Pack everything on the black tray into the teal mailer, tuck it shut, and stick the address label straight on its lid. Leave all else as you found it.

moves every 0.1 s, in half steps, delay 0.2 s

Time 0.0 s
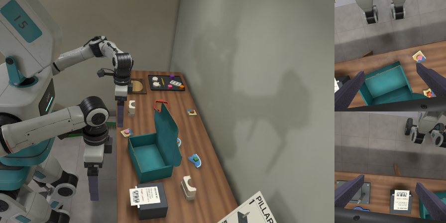C536 R468670380500600500489500599128e402616346 L472681477500600500489500599128e437630541

hold
R500496500 L500496500
R500484500e500482500 L500482500e500482500
R500466500e500464500 L500466500e500464500
R500454500e500456500 L500454500e500456500
R500446500e501454503 L500448500e499454497
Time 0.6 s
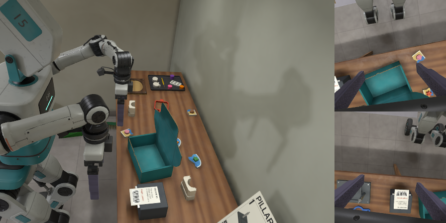C536 R468667380500600500489500599128e402615346 L472678476500600500489500599128e437629541

R500450500e501454503 L500450500e499454497
R500456500e500456500 L500456500e500458500
R500460500e500458500 L500460500e500458500
R500460500e500460500 L500460500e500458500
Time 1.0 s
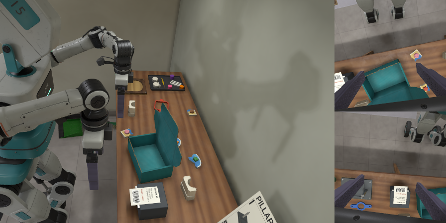C536 R468655380500600500489500599128e402602346 L472666476500600500489500599128e437616541

R500464500e500462500 L500462500e499460502
R500474500e500466496 L500474500e503466504
L500490500
hold
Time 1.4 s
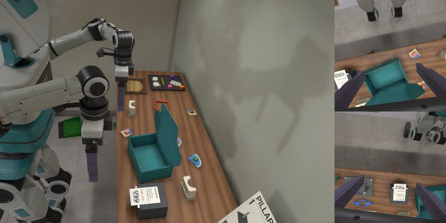C536 R468647380500600500489500599128e402594346 L472658476500600500489500599128e437608541

R500500500
hold
hold
L496498522501496498472
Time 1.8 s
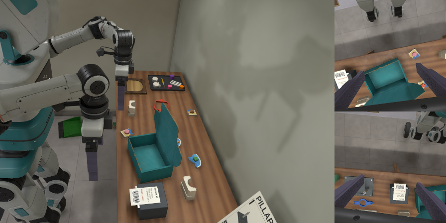C536 R468647380500600500489500599128e402594346 L472658476500600500489500599128e437607541

L490500548502494496500
L484500576503490493500
L478498593504486491500
L475498603504486491500e454500591
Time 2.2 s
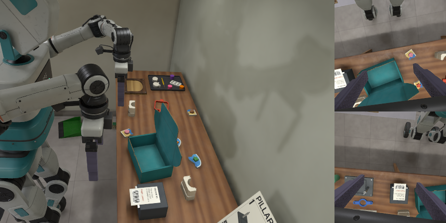C536 R468647380500600500489500599128e402594346 L470658483502600501486499599103e436607546

L475500608503486493500e446502590
L477500609503484493500
L477500609504484491500
R500500500 L475500608506484492500
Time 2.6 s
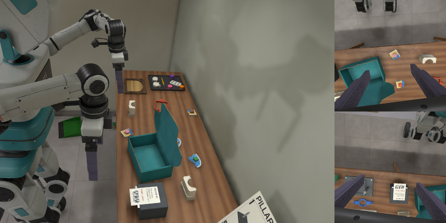C536 R468647380500600500489500599128e402593346 L466658506509599504475499597100e426608566

L475498608506484492500
L475498608506486492500e426520562
L475498608506486492500e422520556
L475500608506484492500
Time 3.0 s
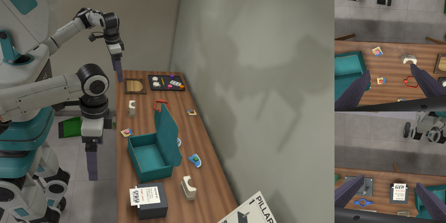C536 R468647380500600500489500599128e402594346 L460658533517598509462498593100e408613586

L477500609504484491500
L477500609504484491500
L475498608506484492500
L474498610506484492500
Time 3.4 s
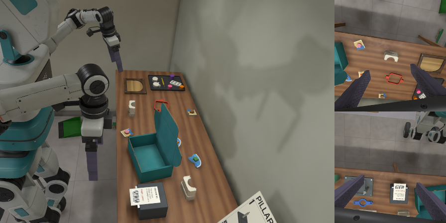C536 R468647380500600500489500599128e402594346 L455658557522596514451499587100e391621597

L475498608506486492500
L477498604506486492500
L479498596504486491500
L482500575503488493500
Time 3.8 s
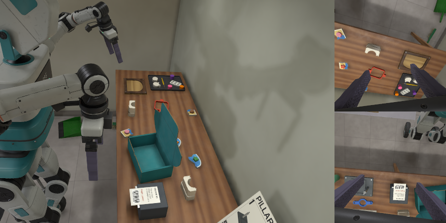C536 R467647380500600500489500599128e402594346 L450658578526595519443499582100e379628601

L488500552504492495500
L495500524
L499500506
hold
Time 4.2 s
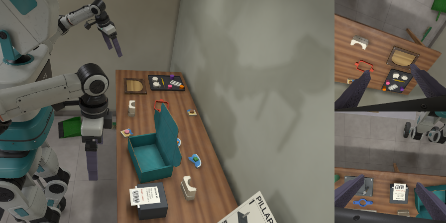C536 R467647380500600500489500599128e402594346 L447658592529593523437500578100e369634602

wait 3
R499500502
R499502506504504500500
R497502510509508500500e492502494
R497504516513512500500e487502494
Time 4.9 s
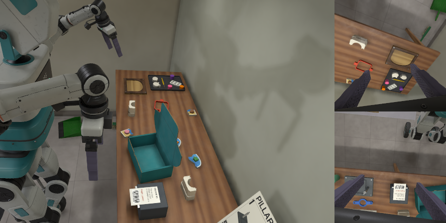C536 R467647380500600500489500599128e402594346 L447658592529593524437500578100e368634602

R495504524519516498500e485506490
R494504531525520499500e482510487
R494500537530524501500e478510485
R495498544534530503500e478512485
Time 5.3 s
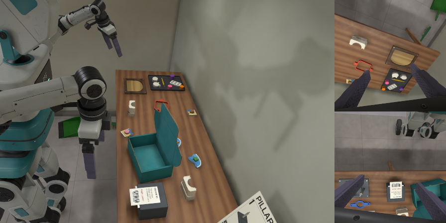C536 R467648384501600510498490600128e400594344 L447658592529593524437500578100e368634602

R496494549538534505500e475516483
R497486556545538508500e473520483
R499476562550542511500e470524479
R503466563557544516500e471528477
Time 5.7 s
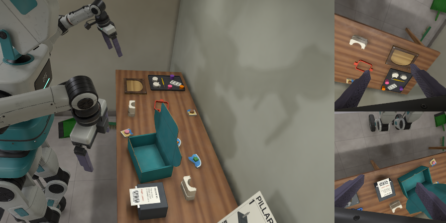C536 R466647395505593538523462590128e393598340 L447658592529593524437500578100e368634602

R507456563561546520500e471532477
R513444561567548527500e471538477
R515430556572550534500e473542478
R522420546578548542500e477544478
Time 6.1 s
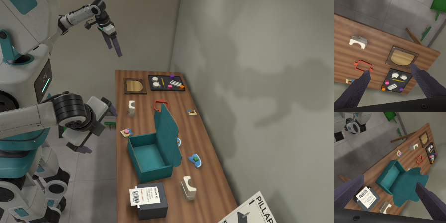C536 R467641407512573567552438559128e388603337 L447658592529593524437500578100e368634602

R530412534582546550500
R538410518586542561500
R545414504589538569500
R551422491593532575500e496554485
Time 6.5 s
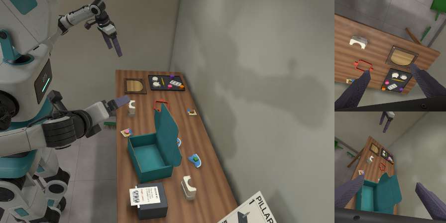C536 R472624417526532591582443496128e383612332 L447657592529593524437500578100e368634602

R558438481595526583500e502558486
R564462477596518592500e512558488
R568490479594510600500e518554491
R566520487593504607500e525552494
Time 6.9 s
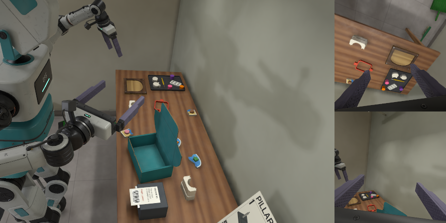C536 R482607416545487588589515457128e382623329 L447658592529593524437500578100e368634602

R562550505589498611500e529544499
R551578527583492615500e538534500
R537600542574490615500e537528502
R521600543557494603500
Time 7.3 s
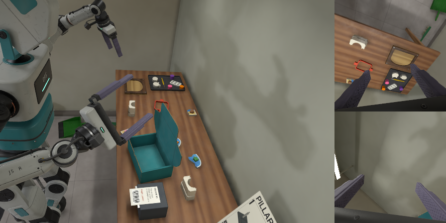C536 R498613414568476570531595502128e390636328 L447658592529593524437500578100e368634602

R514590527536502583500
R513570500517508561500
R514552480505510545500
R513544473500510538500
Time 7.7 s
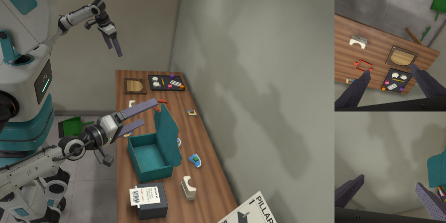C536 R503631421575498566468587538128e395639328 L447658592529593524437500578100e369634602

R508544473497508539500e506498501
R504550478495508542500e514500502
R501560480492508545500
R495566482487508549500
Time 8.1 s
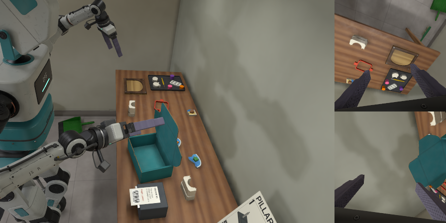C536 R505643416575525561443569543128e397639329 L447658592529593524437500578100e368634602

R488564479484508552500
R479558474480508550500
R470546470479508548500
R462536464478510545500
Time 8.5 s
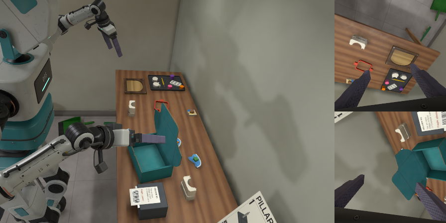C536 R504655412566552554425551542128e403642330 L447658592529593524437500578100e368634602

R457526460475510543500
R454518456476510542500
R452508453477510538500e482380500
R450498452477512534500e455328496
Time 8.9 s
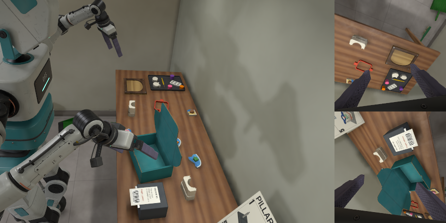C536 R495664404543582538413527542128e416643335 L447658592529593524437500578100e368634602

R439490433474518536500e450340498
R426480409470524543500e452358504
R418468394470528545500e455374507
R414460392469530543500e460396510
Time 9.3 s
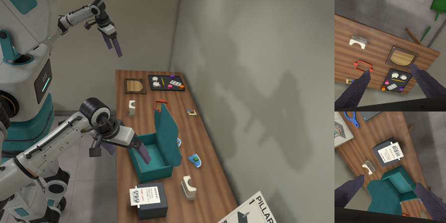C536 R490665403533590530410520539128e416632336 L447658593529593524437500578100e368634602

R420458407471526537500e469422510
R442464437478518527500e484452510
R464476465485510517500e496472509
R474482476489506513500e499484506
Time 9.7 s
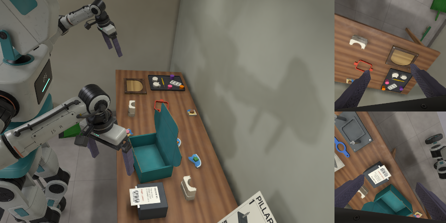C536 R474658385510599509414504551128e410613338 L447657592529593524437500578100e368634602

R477484483491504509500e499486506
R484488488495504506500e498490504
R491492491496502505500
R495496496
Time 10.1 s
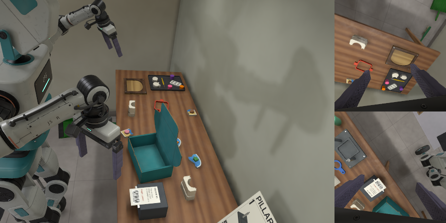C536 R469654381502600502416501555128e409610339 L447658592529593524437500578100e368634602

hold
R500500500
hold
hold
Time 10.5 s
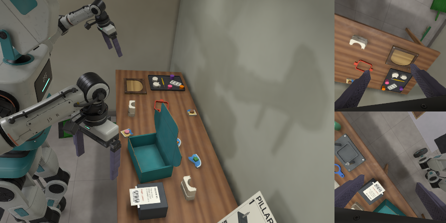C536 R468653380500600500417500556128e409609339 L447658592529593524437500578100e368634602

B500500502
B500500509
B500500520
R501500503 L499500502 B500500531
B500500541
L499500502498498499500 B500500549
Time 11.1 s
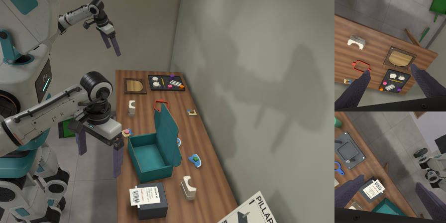C536 R471653384500600500415500552128e416609342 L441658596528593525434500575100e361634602

L497500501 B500500557
L497500501500500500500 B500500564
R501500503 B500500570
B500500574
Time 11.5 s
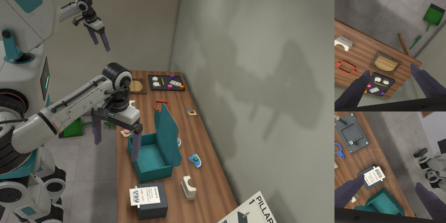C536 R482653402500600500408500538128e436609353 L419658607524593529423500563100e337635600

B500500577
B500500579
B500500579
B500500578
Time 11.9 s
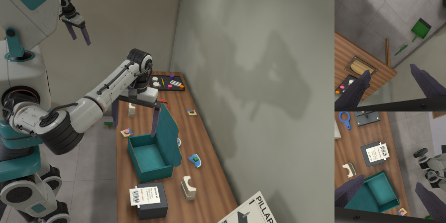C536 R493653432500600500401500516128e460609373 L385658616517593534410500544100e306635590

B500500575
B500500571
B500500566
B500500559
